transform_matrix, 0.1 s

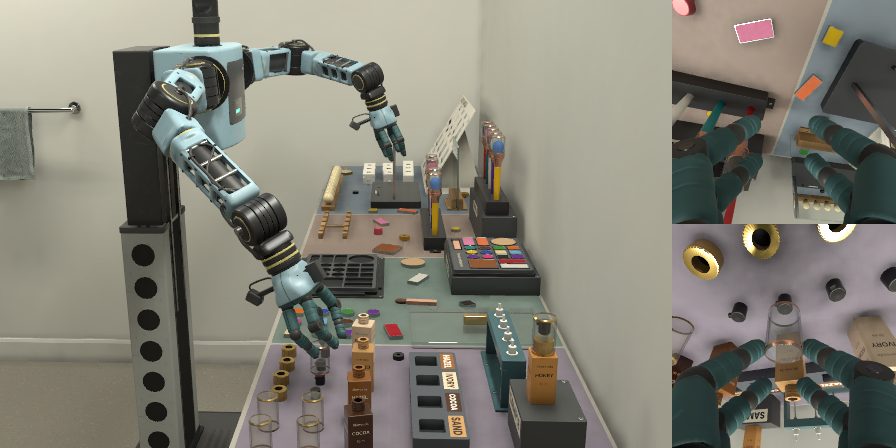R 384 -729 900, 48 -12 -87, 26 97 0, 28, tips 19 -22 131, 19 22 131, -19 19 130, -19 -19 130. L 493 297 1012, 33 10 -94, -25 97 1, 38, tips 18 28 132, 19 -27 131, -19 -27 131, -19 27 131. Base. Camera 487 -1909 1424, -7 96 -27, 100 7 -2
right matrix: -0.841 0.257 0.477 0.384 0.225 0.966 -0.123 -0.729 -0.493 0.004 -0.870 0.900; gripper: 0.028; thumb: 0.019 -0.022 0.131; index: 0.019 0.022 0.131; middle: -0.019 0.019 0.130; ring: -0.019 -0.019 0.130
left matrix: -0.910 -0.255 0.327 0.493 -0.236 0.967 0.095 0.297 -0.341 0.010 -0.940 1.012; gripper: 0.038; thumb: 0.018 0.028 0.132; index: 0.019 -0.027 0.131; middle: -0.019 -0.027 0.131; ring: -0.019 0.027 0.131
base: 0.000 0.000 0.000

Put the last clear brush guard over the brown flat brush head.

right matrix: -0.853 0.197 0.483 0.387 0.174 0.980 -0.093 -0.698 -0.492 0.005 -0.871 0.926; gripper: 0.013; thumb: 0.019 -0.020 0.131; index: 0.019 0.019 0.131
left matrix: -0.910 -0.255 0.328 0.493 -0.236 0.967 0.095 0.298 -0.341 0.009 -0.940 1.012
